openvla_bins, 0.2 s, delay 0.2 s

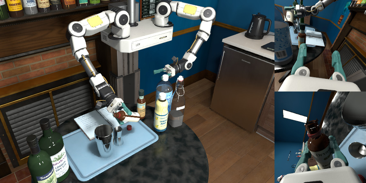R -56 115 1036, 60 66 -46, -60 75 28, 44. L 128 -98 1364, -87 37 -32, -47 -48 74, 67. Camera 840, 1 -84 -55

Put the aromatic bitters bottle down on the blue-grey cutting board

140 128 137 100 107 138 121 128 128 128 128 128 128 239
